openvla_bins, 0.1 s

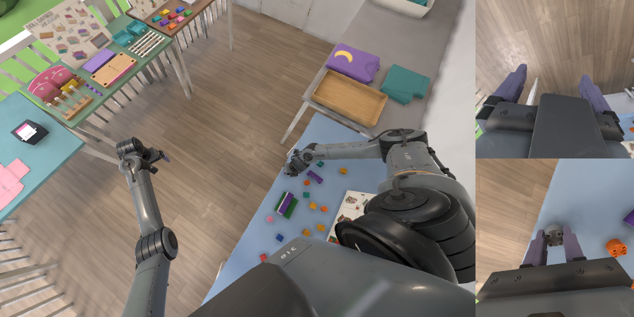R 305 85 962, 0 32 95, 100 -2 0, 30. L -397 30 784, 0 32 95, 85 -50 17, 94. Base. Camera 1731, 0 -32 -95

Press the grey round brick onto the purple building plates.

127 129 118 128 129 131 0 128 128 128 128 128 128 255 128 128 128
